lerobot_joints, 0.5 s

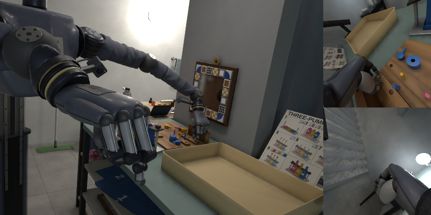R joints 94 62 -97 96 41 -40 61, 688 -331 295, 43 1 -90, 90 -1 43, 0, tips 21 44 80, 18 47 124, 6 44 75, -10 40 66, -22 39 60. L joints 61 71 -96 41 152 -63 -102, 455 616 39, 0 0 -100, -67 74 0, 13, tips 15 -27 124, 15 -67 126, 7 -44 74, -10 -40 66, -22 -40 60. Torso joints 787. Base. Camera 839 -593 456, -43 88 -22, 88 46 12
{"right_j1.pos": 94.1, "right_j2.pos": 61.7, "right_j3.pos": -97.3, "right_j4.pos": 96.4, "right_j5.pos": 41.1, "right_j6.pos": -40.3, "right_j7.pos": 60.8, "right_grip.pos": 0, "right_thumb_x.pos": 21.1, "right_thumb_y.pos": 43.7, "right_thumb_z.pos": 80.3, "right_index_x.pos": 17.7, "right_index_y.pos": 47.0, "right_index_z.pos": 124.3, "right_middle_x.pos": 5.8, "right_middle_y.pos": 43.7, "right_middle_z.pos": 74.6, "right_ring_x.pos": -10.3, "right_ring_y.pos": 40.2, "right_ring_z.pos": 65.8, "right_little_x.pos": -22.1, "right_little_y.pos": 39.0, "right_little_z.pos": 59.7, "left_j1.pos": 61.2, "left_j2.pos": 71.1, "left_j3.pos": -95.6, "left_j4.pos": 41.1, "left_j5.pos": 151.7, "left_j6.pos": -63.4, "left_j7.pos": -102.1, "left_grip.pos": 14, "left_thumb_x.pos": 14.8, "left_thumb_y.pos": -27.0, "left_thumb_z.pos": 124.1, "left_index_x.pos": 14.9, "left_index_y.pos": -66.9, "left_index_z.pos": 125.9, "left_middle_x.pos": 6.7, "left_middle_y.pos": -43.6, "left_middle_z.pos": 73.9, "left_ring_x.pos": -9.8, "left_ring_y.pos": -40.4, "left_ring_z.pos": 65.7, "left_little_x.pos": -21.7, "left_little_y.pos": -39.5, "left_little_z.pos": 59.5, "t1.pos": 787.0, "forward.pos": 0.0, "left.pos": 0.0, "turn_left.pos": 0.0}

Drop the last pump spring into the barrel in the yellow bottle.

{"right_j1.pos": 94.1, "right_j2.pos": 61.7, "right_j3.pos": -97.3, "right_j4.pos": 96.4, "right_j5.pos": 41.1, "right_j6.pos": -40.3, "right_j7.pos": 60.8, "right_grip.pos": 0, "right_thumb_x.pos": 21.1, "right_thumb_y.pos": 43.9, "right_thumb_z.pos": 80.0, "right_index_x.pos": 17.5, "right_index_y.pos": 47.7, "right_index_z.pos": 124.8, "right_middle_x.pos": 5.8, "right_middle_y.pos": 43.7, "right_middle_z.pos": 74.6, "right_ring_x.pos": -10.3, "right_ring_y.pos": 40.2, "right_ring_z.pos": 65.7, "right_little_x.pos": -22.5, "right_little_y.pos": 38.3, "right_little_z.pos": 60.0, "left_j1.pos": 60.8, "left_j2.pos": 70.7, "left_j3.pos": -95.5, "left_j4.pos": 40.6, "left_j5.pos": 152.1, "left_j6.pos": -63.4, "left_j7.pos": -102.5, "left_grip.pos": 6, "left_thumb_x.pos": 14.8, "left_thumb_y.pos": -31.0, "left_thumb_z.pos": 124.1, "left_index_x.pos": 14.9, "left_index_y.pos": -59.9, "left_index_z.pos": 124.9, "left_middle_x.pos": 6.6, "left_middle_y.pos": -43.7, "left_middle_z.pos": 74.1, "left_ring_x.pos": -9.8, "left_ring_y.pos": -40.4, "left_ring_z.pos": 65.8, "left_little_x.pos": -21.3, "left_little_y.pos": -39.5, "left_little_z.pos": 58.9, "t1.pos": 787.0, "forward.pos": 0.0, "left.pos": 0.0, "turn_left.pos": 0.0}
